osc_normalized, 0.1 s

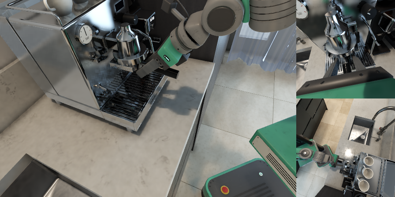R 411 461 192, 50 49 -71, 70 -71 0, 49. Camera -6 570 526, 65 -16 -74, -33 -94 -9

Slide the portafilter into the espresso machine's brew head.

[0.000, 0.000, 0.000, 0.000, 0.000, 0.000, -0.05]
